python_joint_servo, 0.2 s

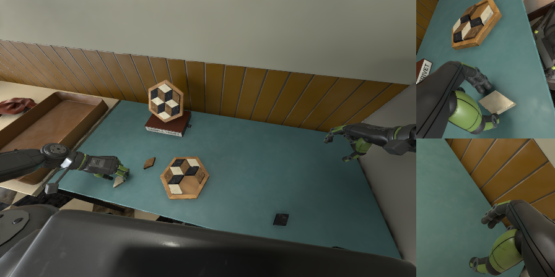R joints 105 97 -106 117 88 -54 1, 395 -401 216, -1 0 -100, 94 35 -1, 61, tips 15 9 124, 24 84 126, 7 85 125, -10 40 66, -21 39 59. L joints 57 96 -100 100 136 -45 -104, 258 429 32, -1 0 -100, -28 96 0, 44, tips 15 -17 125, 24 -76 126, 6 -76 125, -10 -40 66, -21 -39 60. Torso joints 465. Base. Head 7 54. Camera 92 9 624, 58 7 -81, 12 -99 0
right.servo_j([1.838, 1.688, -1.850, 2.049, 1.529, -0.939, 0.014])
right.gripper.move(0.061)
right.move_thumb(0.015, 0.009, 0.124)
right.move_index(0.024, 0.084, 0.126)
right.move_middle(0.007, 0.085, 0.125)
right.move_ring(-0.010, 0.040, 0.066)
right.move_little(-0.021, 0.039, 0.059)
left.servo_j([0.991, 1.667, -1.738, 1.749, 2.379, -0.788, -1.820])
left.gripper.move(0.044)
left.move_thumb(0.015, -0.017, 0.125)
left.move_index(0.024, -0.076, 0.126)
left.move_middle(0.006, -0.076, 0.125)
left.move_ring(-0.010, -0.040, 0.066)
left.move_little(-0.021, -0.039, 0.060)
torso.move(0.465)
base.move(0.000, 0.000, 0.000)
head.move(0.125, 0.949)

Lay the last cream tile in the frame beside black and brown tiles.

right.move_thumb(0.015, 0.009, 0.125)
right.move_index(0.024, 0.085, 0.126)
right.move_middle(0.007, 0.085, 0.126)
left.servo_j([0.977, 1.640, -1.758, 1.722, 2.404, -0.762, -1.856])
left.move_index(0.024, -0.077, 0.126)
left.move_middle(0.007, -0.077, 0.125)
head.move(0.125, 0.950)
